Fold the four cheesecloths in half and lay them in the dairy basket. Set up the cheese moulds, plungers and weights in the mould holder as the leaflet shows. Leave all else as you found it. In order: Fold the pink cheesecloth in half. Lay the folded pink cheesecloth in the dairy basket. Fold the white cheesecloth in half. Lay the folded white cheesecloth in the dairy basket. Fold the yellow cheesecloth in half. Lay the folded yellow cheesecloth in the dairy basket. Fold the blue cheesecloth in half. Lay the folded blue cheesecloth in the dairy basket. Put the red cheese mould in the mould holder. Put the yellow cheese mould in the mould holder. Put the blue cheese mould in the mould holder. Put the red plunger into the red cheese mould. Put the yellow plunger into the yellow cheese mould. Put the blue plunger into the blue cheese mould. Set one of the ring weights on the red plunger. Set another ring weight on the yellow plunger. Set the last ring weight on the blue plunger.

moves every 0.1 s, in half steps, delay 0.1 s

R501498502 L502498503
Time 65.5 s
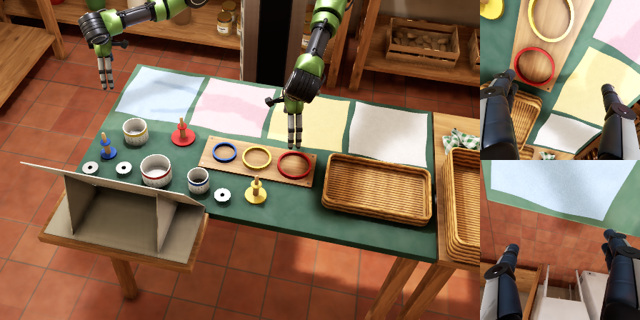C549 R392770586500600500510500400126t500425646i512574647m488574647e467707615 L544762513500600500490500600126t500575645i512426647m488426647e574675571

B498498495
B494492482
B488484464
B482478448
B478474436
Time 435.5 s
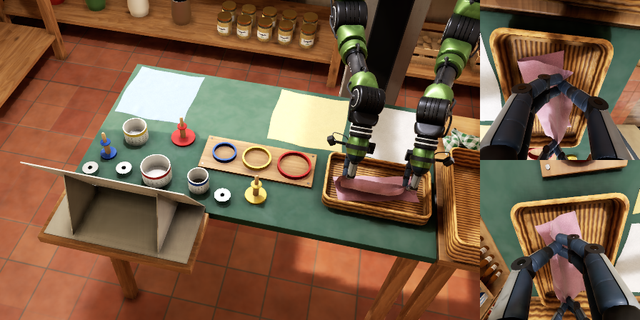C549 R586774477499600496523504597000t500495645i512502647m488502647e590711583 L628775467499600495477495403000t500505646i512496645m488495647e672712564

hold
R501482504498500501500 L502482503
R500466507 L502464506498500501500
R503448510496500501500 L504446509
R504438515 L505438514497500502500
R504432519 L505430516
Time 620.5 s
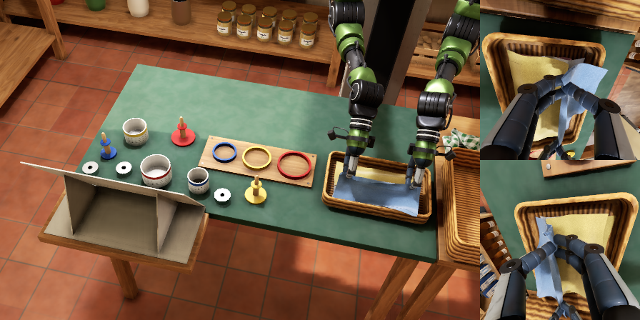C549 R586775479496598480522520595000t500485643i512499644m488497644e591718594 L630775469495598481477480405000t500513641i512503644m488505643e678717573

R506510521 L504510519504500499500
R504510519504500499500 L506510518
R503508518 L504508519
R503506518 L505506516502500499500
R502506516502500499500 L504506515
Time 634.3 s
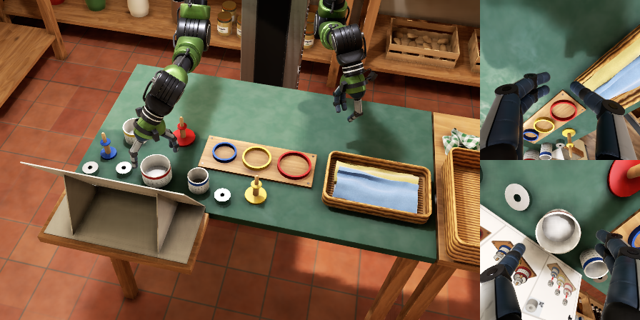C549 R442769489500600500583500556110t500436646i512562647m488563646e469728583 L589758524500600500544500410031t500525645i512477646m488477647e583741616

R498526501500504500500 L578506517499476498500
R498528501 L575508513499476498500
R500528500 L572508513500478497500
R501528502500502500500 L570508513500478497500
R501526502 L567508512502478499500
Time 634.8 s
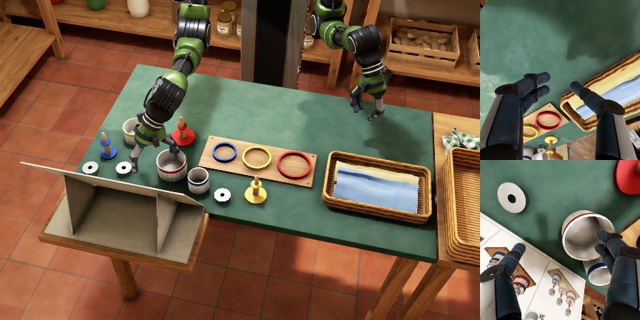C549 R442774488500600500584500554110t500436646i512562647m488563646e468728583 L604759527500600500558500419031t500525645i512477646m488477647e581741618

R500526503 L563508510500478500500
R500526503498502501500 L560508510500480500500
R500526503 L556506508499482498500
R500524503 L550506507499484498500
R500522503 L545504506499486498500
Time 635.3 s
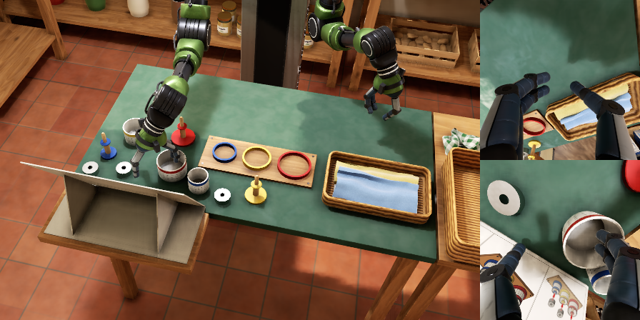C549 R442779488500600500585500553110t500436646i512562647m488563646e469728583 L616761528500600500569500428031t500525645i512477646m488477647e580742616

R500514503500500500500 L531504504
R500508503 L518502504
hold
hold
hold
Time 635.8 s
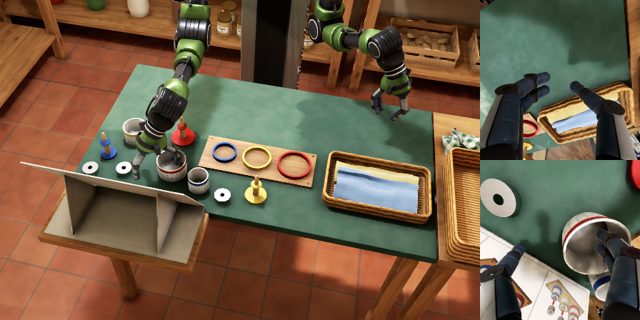C549 R442782488500600500585500553110t500436646i512562647m488563646e469729584 L621762529500600500572500431031t500525645i512477646m488477647e580742614

R500488503
R501478502
R501470502
R501468502
R501466502
R502468503
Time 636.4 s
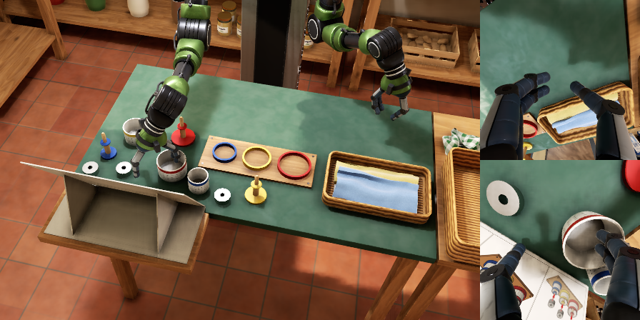C549 R442779488500600500585500553110t500436646i512562647m488563646e469729583 L621762529500600500572500431031t500525645i512477646m488477647e580742614

R506468505
R510470507
R518472511
R526474515
R534482519
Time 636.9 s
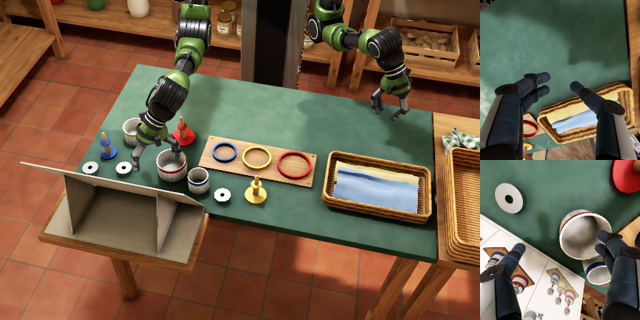C549 R443773489500600500585500553110t500436646i512562647m488563646e469729584 L621762529500600500572500431031t500525645i512477646m488477647e580742614

R538490521
R538502521
R536510521
R528518517
R521522512
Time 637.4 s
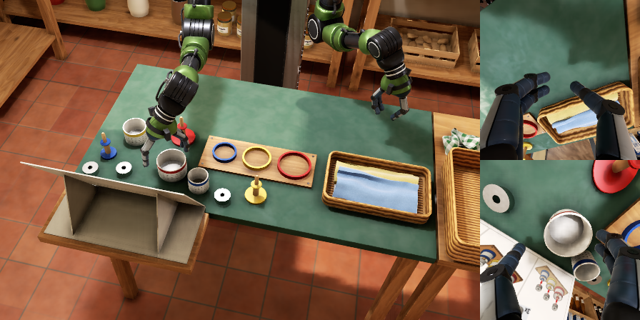C549 R450771492500600500585500553110t500436646i512562647m488563646e472731587 L621762529500600500572500431031t500525645i512477646m488477647e580742614

R512526509
R506528505
R504530505
R502532503
R500532503
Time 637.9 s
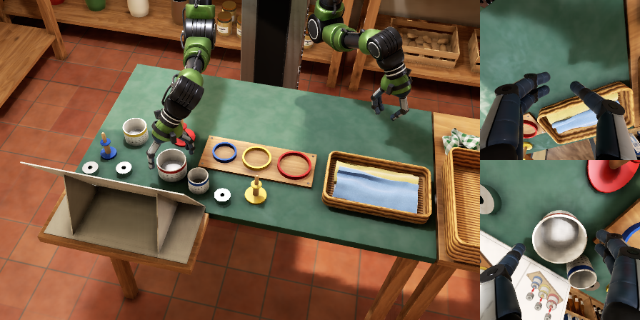C549 R453776494500600500585500553110t500436646i512562647m488563646e473732589 L621762529500600500572500431031t500525645i512477646m488477647e580742614

R500532503
R500522503
hold
hold
hold
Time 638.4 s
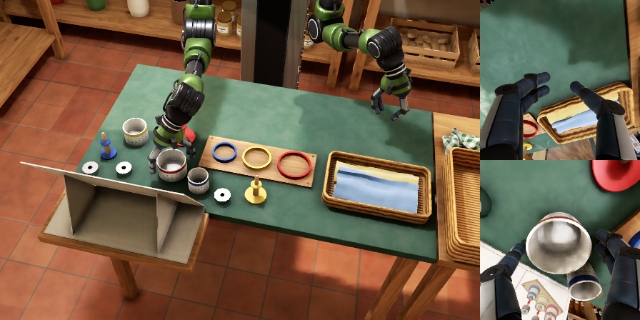C549 R453782494500600500585500553110t500436646i512562647m488563646e473732590 L621762529500600500572500431031t500525645i512477646m488477647e580742614

hold
Rt500504500i500496500m500495500
hold
Ri500496499m500495500
Rt500504499i500496499m500494500
Ri500495500m500494500
Rt500504499i500494500m500494500
Rt500505500i500494500m500494500
Rt500506500i500494500m500494500
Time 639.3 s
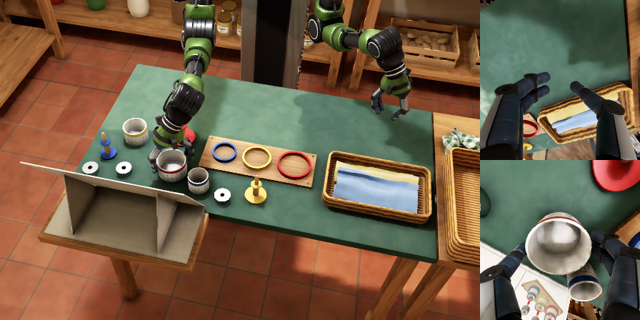C549 R453782494500600500585500553093t500443645i512554646m488553646e473732590 L621762529500600500572500431031t500525645i512477646m488477647e580742614

Rt500506500i500494500m500494500
Rt500501500i500494500m500494500
Rt500502500i500499500m500498500
Rt500508501i500496501m500495501
Rt500515500i500492500m500492500
Rt500517500i500489500m500489500
Rm500488500
Ri500488500m500487500
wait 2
R501490502
R501480502
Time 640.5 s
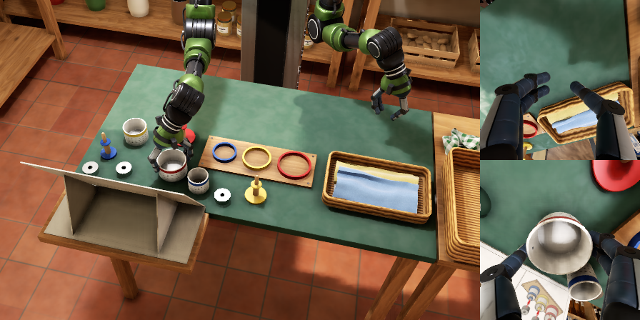C549 R453782494500600500585500553083t500449645i512549647m488548647e473732590 L621762529500600500572500431031t500525645i512477646m488477647e580742614

R501468502
R501460502
R504454505
R506450505500498500500
R516450508500496500500
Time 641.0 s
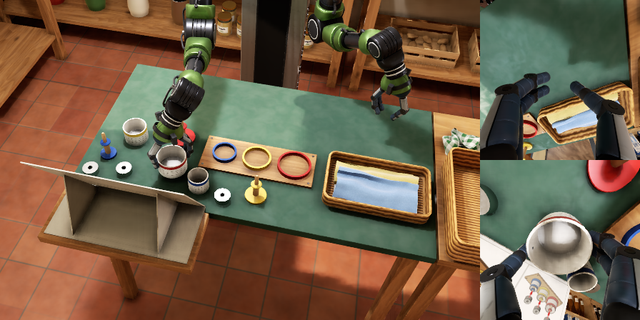C549 R454777494500600500585500553083t500449645i512549647m488548647e473732589 L621762529500600500572500431031t500525645i512477646m488477647e580742614

R526452511500494500500
R541456511500492500500
R552462513500490500500
R564468512502488499500
R571472511502486499500
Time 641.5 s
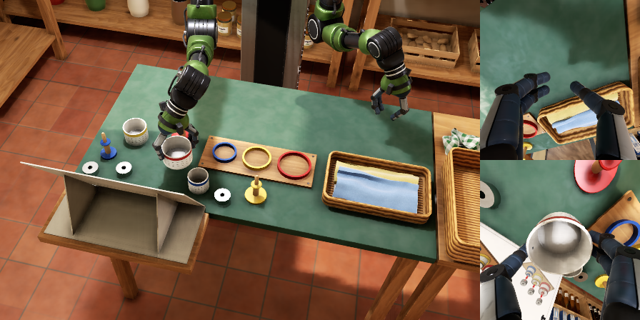C549 R459768496500600500583500556083t500449645i512549647m488548647e475732590 L621762529500600500572500431031t500525645i512477646m488477647e580742614

R578474511502484499500
R584478512500484500500
R592482513500484500500
R597488512500482500500
R600492510500482500500
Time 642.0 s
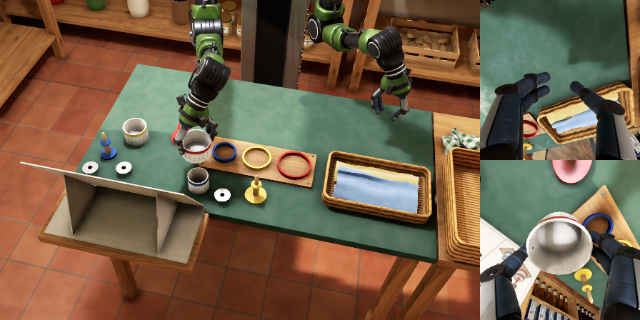C549 R474763497500600500577500564083t500449645i512549647m488548647e480733591 L621762529500600500572500431031t500525645i512477646m488477647e580742614

R602496509500484500500
R603498507500484500500
R603500507499484498500
R603500507499484498500
R604500505499486498500
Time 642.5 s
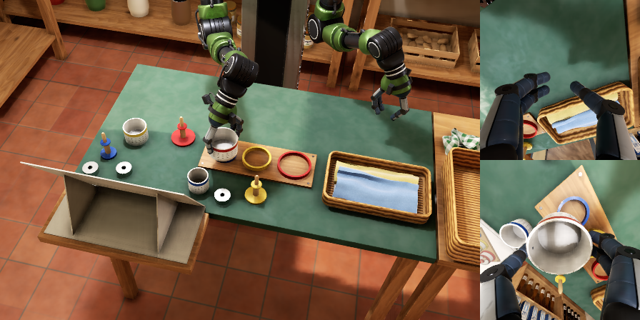C549 R495763499499600500569500572083t500449645i512549647m488548647e486732591 L621762529500600500572500431031t500525645i512477646m488477647e580742614

R602500503502486499500
R600500503502486499500
R597500502502486499500
R592500503499486498500
R588500501499488498500
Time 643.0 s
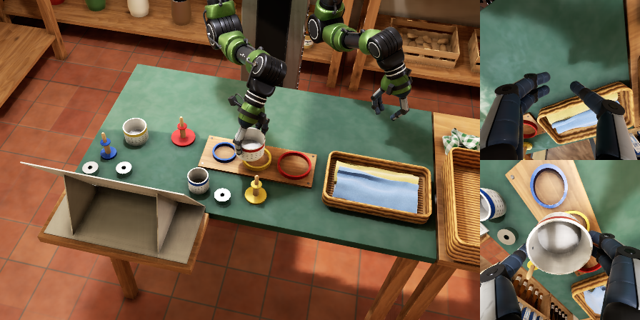C549 R513763499499600501562500578083t500449645i512549647m488548647e493730589 L621762529500600500572500431031t500525645i512477646m488477647e580742614

R584502502499488498500
R577500499499490498500
R573504500500488500500
R569504498500490500500
R564508499500490500500
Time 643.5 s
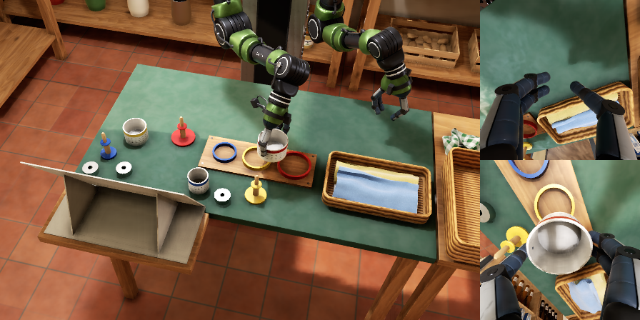C549 R531764499500600500555500583083t500449645i512549647m488548647e500727587 L621762529500600500572500431031t500525645i512477646m488477647e580742614

R559510498499490498500
R554512499499490498500
R547516499
R542518499500494500500
R533522500500496500500
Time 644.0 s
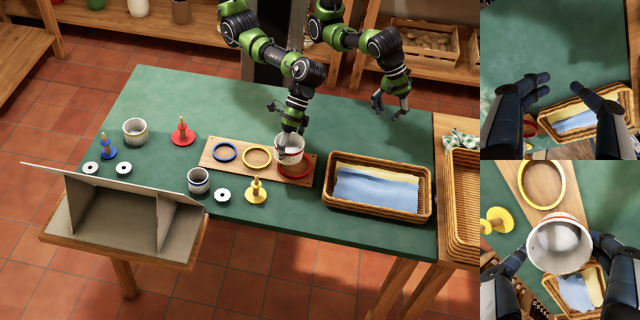C549 R543766498500600500549500587083t500449645i512549647m488548647e506724585 L621762529500600500572500431031t500525645i512477646m488477647e580742614

R524526499
R514528499
R507528500
R502524503
R500520503
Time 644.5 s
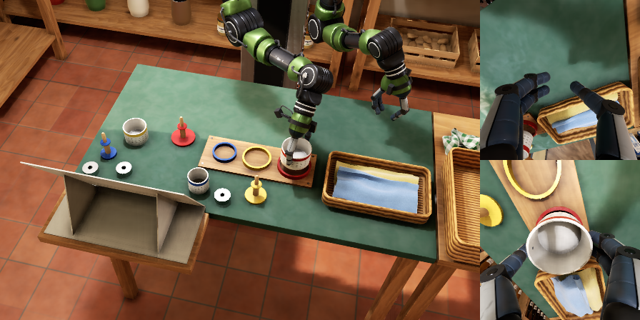C549 R548771497500600500548500588083t500449645i512549647m488548647e508722584 L621762529500600500572500431031t500525645i512477646m488477647e580742614

hold
R500506503
hold
hold
hold
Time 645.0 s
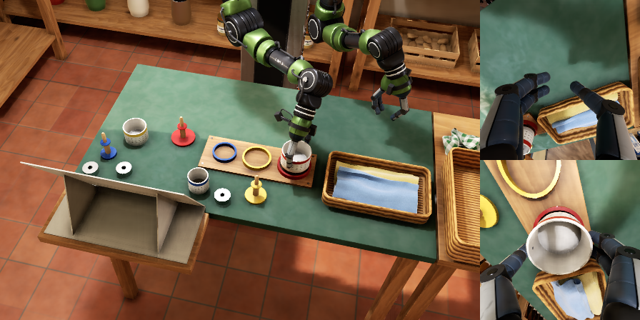C549 R548774497500600500548500588083t500449645i512549647m488548647e508722584 L621762529500600500572500431031t500525645i512477646m488477647e580742614

hold
hold
R497498502
R496498501
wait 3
R498500501
R498502501
R498504501
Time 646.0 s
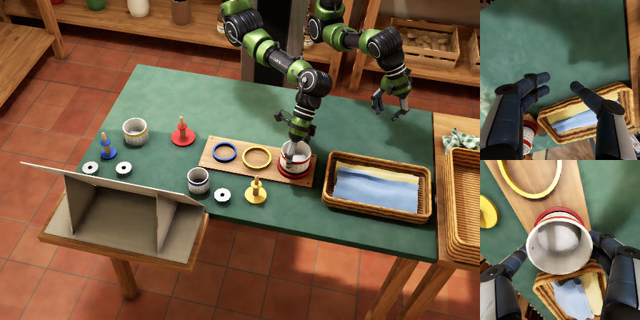C549 R548775497500600500548500588083t500449645i512549647m488548647e508722584 L621762529500600500572500431031t500525645i512477646m488477647e580742614

R498506501
R498508501
R498510501
R500512503
R500512503
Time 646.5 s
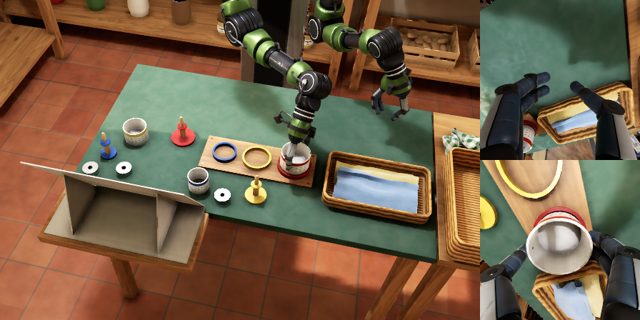C549 R548776497500600500548500588083t500449645i512549647m488548647e508722584 L621762529500600500572500431031t500525645i512477646m488477647e580742614

R500512503
R498512504
R498512504
R497510502
R498506501
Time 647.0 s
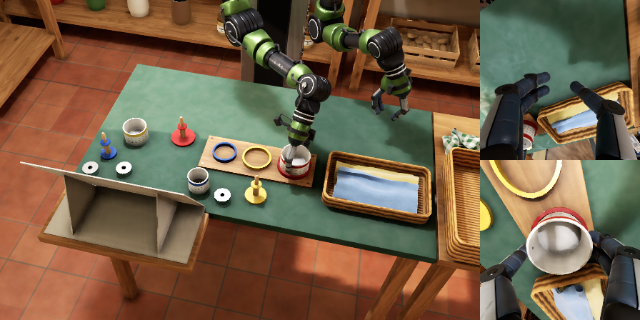C549 R548779497500600500548500588083t500449645i512549647m488548647e508722584 L621762529500600500572500431031t500525645i512477646m488477647e580742614

R498502501
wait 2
Rt500508500i500494500m500494500
Rt500501500i500500501m500500501
Rt500498500i500502500m500502500
Rt500497500i500503500m500502500
Rt500496500i500503500m500503500
Rt500493500i500507500m500508500
Rt500495500m500507500
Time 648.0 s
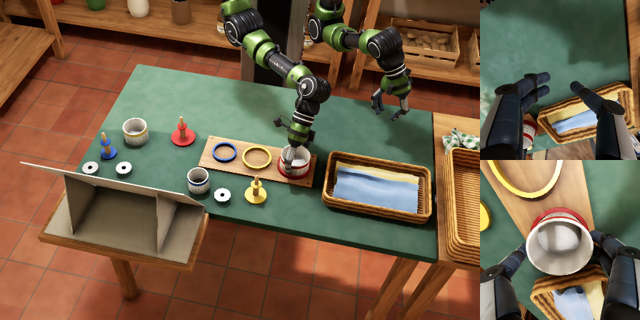C549 R548780497500600500548500588089t500446645i512552647m488551647e508722584 L621762529500600500572500431031t500525645i512477646m488477647e580742614

hold
hold
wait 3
R500488503
R500478503
R500466503
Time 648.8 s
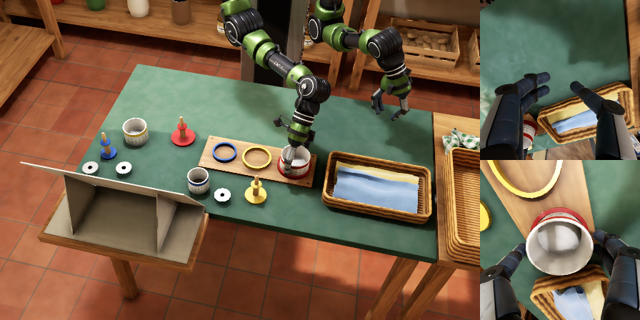C549 R548780497500600500548500588100t500441645i512558647m488558647e508722584 L621762529500600500572500431031t500525645i512477646m488477647e580742614

R497458502
R492450503
R488444504
R472444506500502500500
R457448510500506500500
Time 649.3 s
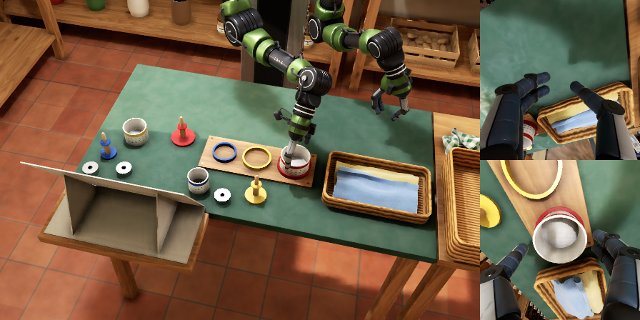C549 R548773497500600500548500588100t500441645i512558647m488558647e508722584 L621762529500600500572500431031t500525645i512477646m488477647e580742614

R437456513500510500500
R426462515500512500500
R414468519500512500500
R406472521500514500500
R396480525500516500500
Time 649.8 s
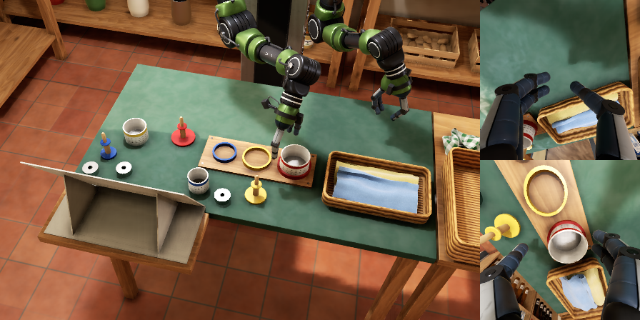C549 R536763499500600500553500585100t500441645i512558647m488558647e502726587 L621762529500600500572500431031t500525645i512477646m488477647e580742614

R390484528501518502500
R384486530501518502500
R378486532501520502500
R374488532500520500500
R372490534500522500500
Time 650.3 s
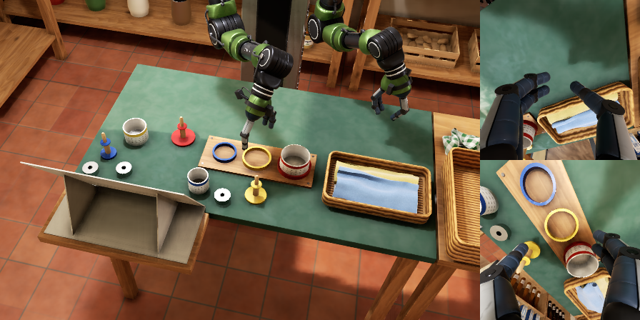C549 R515760504500600500562500578100t500441645i512558647m488558647e493732592 L621762529500600500572500431031t500525645i512477646m488477647e580742614

R374490532500522500500
R374492532501522502500
R374492532501522502500
R374494532501520502500
R374494532500522500500
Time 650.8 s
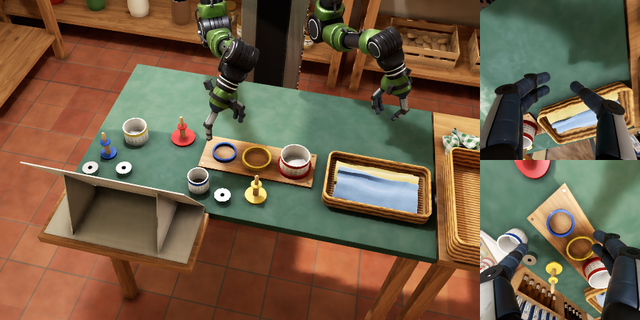C549 R491758510500600500573500568100t500441645i512558647m488558647e484736599 L621762529500600500572500431031t500525645i512477646m488477647e580742614

R374496532500522500500
R374496532498522501500
R374498532500522503500
R377500533500524503500
R380500533501524502500
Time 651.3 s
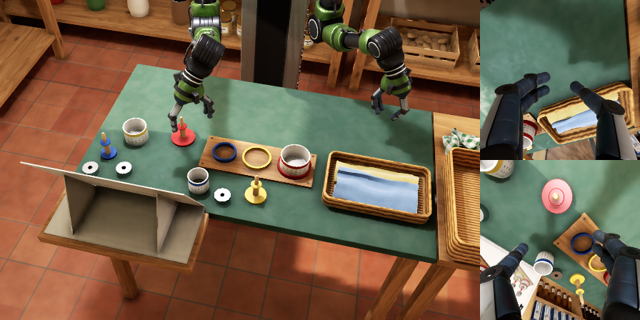C549 R466758515501600500582500557100t500441645i512558647m488558647e477738604 L621762529500600500572500431031t500525645i512477646m488477647e580742614

R385504534501524502500
R391508535500524500500
R397510533500522500500
R402512533498520501500
R408516531500520503500
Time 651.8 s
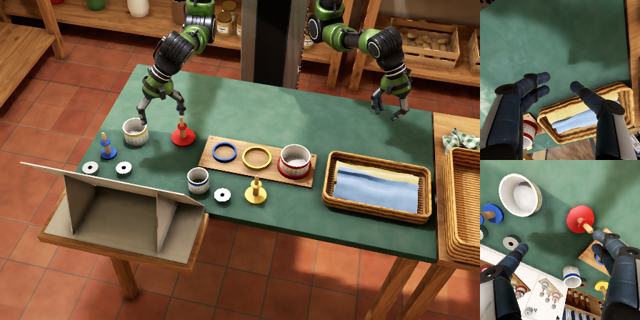C549 R444759522501600500590499543100t500441645i512558647m488558647e471739607 L621762529500600500572500431031t500525645i512477646m488477647e580742614

R414520529501518502500
R422526526501516502500
R429532526500512500500
R441540522498510501500
R452548519498508501500
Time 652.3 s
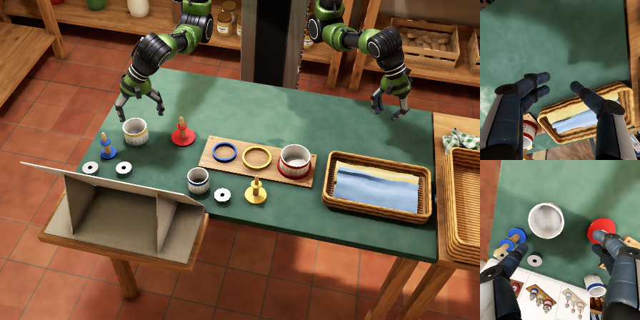C549 R427763527500600500595499532100t500441645i512558647m488558647e468739609 L621762529500600500572500431031t500525645i512477646m488477647e580742614

R468552514
R479554508
R491552504
R497548502
R500542503
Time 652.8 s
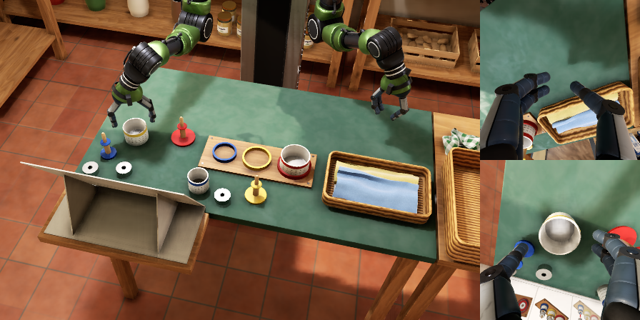C549 R421772529500600500596500529100t500441645i512558647m488558647e468740612 L620762529500600500572500431031t500525645i512477646m488477647e580742614

R500538503
R500532503500500500500
R500526503
hold
hold
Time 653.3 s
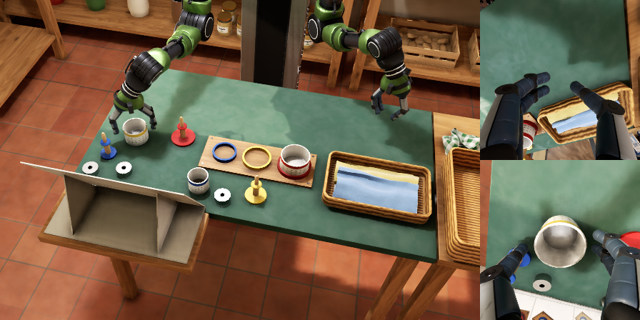C549 R420781529500600500596500529100t500441645i512558647m488558647e468740613 L620762529500600500572500431031t500525645i512477646m488477647e580742614

R501502502
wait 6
R501500502
hold
hold
R501498502t500506501i500496500m500496500
hold
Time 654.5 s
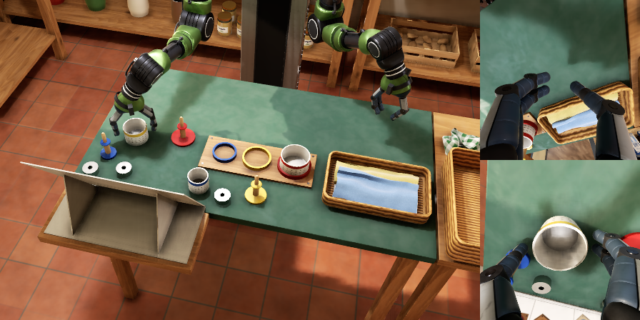C549 R420782529500600500596500529100t500441645i512558647m488558647e468740614 L621762529500600500572500431031t500525645i512477646m488477647e580742614

Rt500506500i500496500m500496500
Rt500504500i500495500m500496500
Rt500504500m500496500
Rt500505500i500495500m500496500
Ri500495500m500495500
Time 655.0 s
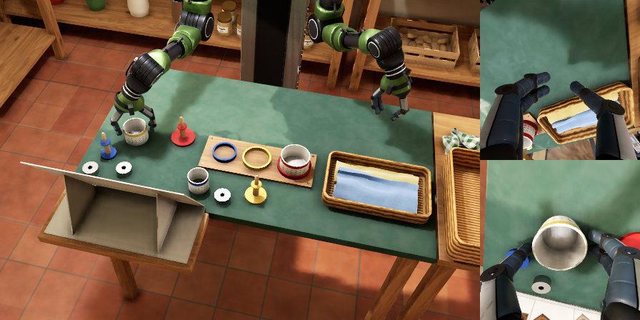C549 R420782529500600500596500529085t500449646i512551647m488551647e468740614 L621762529500600500572500431031t500525645i512477646m488477647e580742614

Rt500504500i500495500m500495500
Rt500505500i500495500m500495500
Rt500505500i500495500m500495500
Rt500505500i500495500m500495500
Rt500500499i500495500m500495500
Rt500501500i500499500m500499500
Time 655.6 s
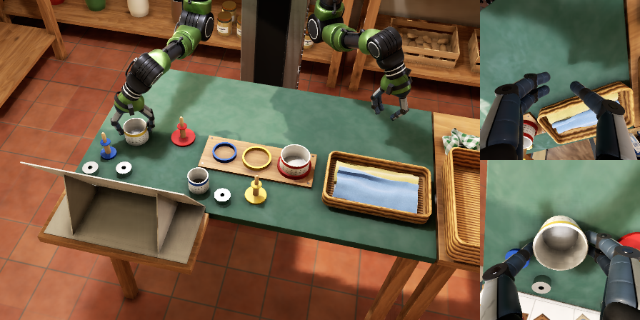C549 R420782529500600500596500529071t500456646i512544647m488544647e468740614 L620762529500600500572500431031t500525645i512477646m488477647e580742614

Rt500507500i500496500m500496500
Rt500513499i500493499m500493499
Rt500515498i500490499m500490499
hold
Rt500514498i500488499m500488499
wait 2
R501488502
R501478502
R500466500
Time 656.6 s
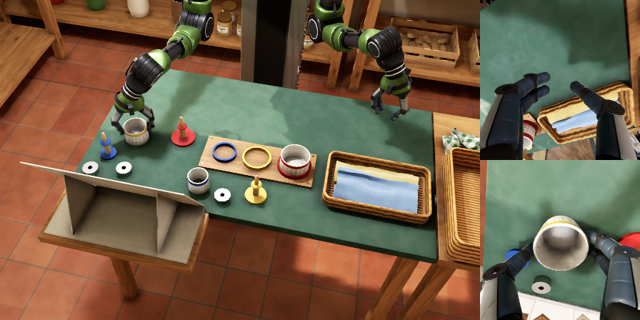C549 R420782529500600500596500529068t500458645i512543647m488543647e468740614 L620762529500600500572500431031t500525645i512477646m488477647e580742614

R502460499
R502452499
R505448496
R511444492500498500500
R521444484500494500500
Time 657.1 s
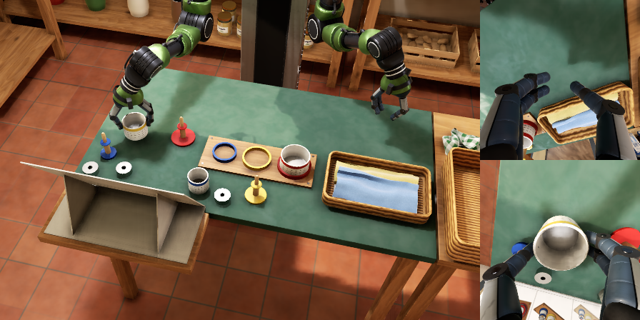C549 R421774529500600500596500529068t500458645i512543647m488543647e468740612 L620762529500600500572500431031t500525645i512477646m488477647e580742614

R532446476500490500500
R540450470500486500500
R549456465500484500500
R558462461500482500500
R567468459500480500500
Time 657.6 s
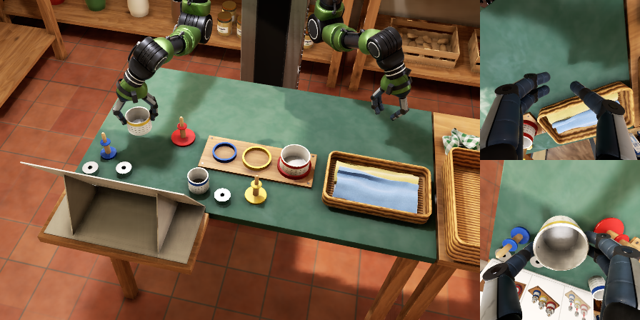C549 R427764524500600500594500535068t500458645i512543647m488543647e468739607 L620762529500600500572500431031t500525645i512477646m488477647e580742614

R576472458500478500500
R583478457500478500500
R589480458500478500500
R593486460500478497500
R595488463499478498500
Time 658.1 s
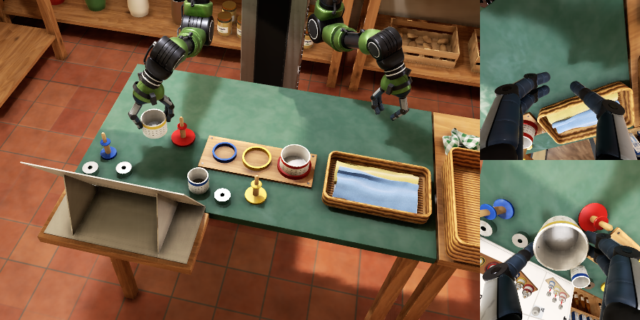C549 R439759516499600500589501546068t500458645i512543647m488543647e470737602 L621762529500600500572500431031t500525645i512477646m488477647e580742614

R599492468499478498500
R600494473500476500500
R600500480500476500500
R601502484500476500500
R599504488499476498500
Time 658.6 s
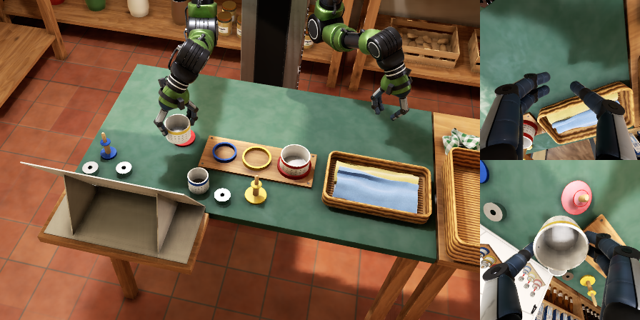C549 R460758509499600500579500561068t500458645i512543647m488543647e475736599 L621762529500600500572500431031t500525645i512477646m488477647e580742614

R600506490499474498500
R598508491499474498500
R598510494500476497500
R596512495500478497500
R593512497500478500500
